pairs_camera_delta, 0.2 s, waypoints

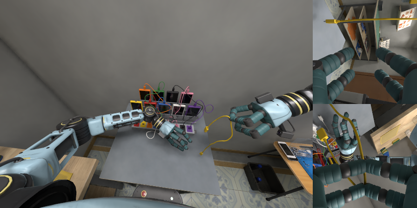R 234 68 335, -80 44 41, -32 27 -91, 0, tips 19 -3 107, 19 5 108, -19 5 108, -19 -5 108. L 130 184 475, 76 61 -23, 15 -50 -85, 28, tips 19 22 131, 19 -22 131, -19 -23 131, -19 23 131. Base. Camera 624, 0 -67 -75

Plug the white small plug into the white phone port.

R: position x=+0 y=+0 z=+0 thumb thumb_x=+0 thumb_y=+16 thumb_z=-17 index index_x=+0 index_y=-23 index_z=-29 middle middle_x=+0 middle_y=-23 middle_z=-30 ring ring_x=+0 ring_y=+24 ring_z=-30 | L: position x=-1 y=-6 z=+1 rotation rx=-20.6 ry=-8.7 rz=-3.6 grip=-1 index index_x=+0 index_y=+0 index_z=+0 middle middle_x=+0 middle_y=-1 middle_z=+0 ring ring_x=+0 ring_y=+1 ring_z=+0
